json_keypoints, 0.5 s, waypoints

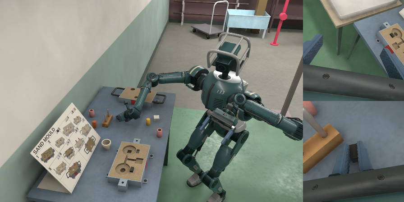R 595 -409 28, 17 -82 -55, -98 -19 -1, 16. L 469 316 325, 81 10 -57, 12 -99 0, 110. Base. Camera 1174 831 1067, -47 -68 -56, -82 57 1
{"right": {"points": [574.7, -310.5, 94.1, 612.2, -405.4, 28.6, 577.1, -412.4, 28.3]}, "left": {"points": [371.7, 304.9, 393.9, 477.1, 251.8, 325.4, 461.6, 380.9, 325.0]}, "base": [0.0, 0.0, 0.000]}

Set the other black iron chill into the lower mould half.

{"right": {"points": [571.5, -303.8, 119.1, 609.7, -397.7, 53.6, 583.6, -404.3, 53.4]}, "left": {"points": [372.1, 304.4, 394.1, 477.6, 251.4, 325.5, 462.1, 380.5, 325.1]}, "base": [-0.5, -0.3, 0.000]}
